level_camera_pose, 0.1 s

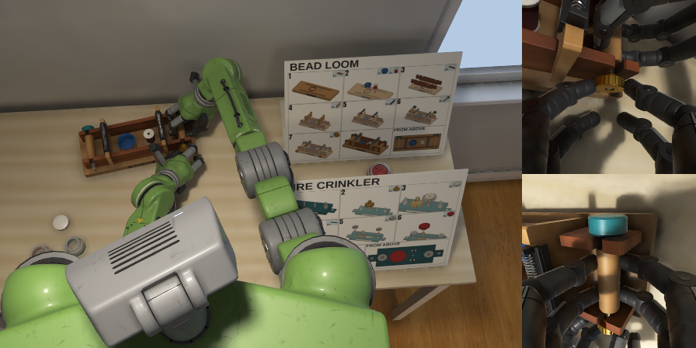R -212 1422 699, -48 87 -11, 84 50 20, 15, tips 18 -16 145, 18 16 146, -18 15 145, -18 -16 145. L -194 1432 624, 19 68 71, 86 -46 21, 24, tips 19 20 147, 18 -20 147, -18 -16 146, -18 16 147. Base. Camera 1469, 0 93 37, 100 0 0
R447855425452587489584550520015t500500500i500500500m500500500r500500500 L452858406519568571586454521024t500500500i500500500m500500500r500500500 B500500500

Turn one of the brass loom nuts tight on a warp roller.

R447857424452587488585550520000t500522489i500472486m500472486r500529485 L452858406522566572584450520006t500485494i500520492m500519492r500481492
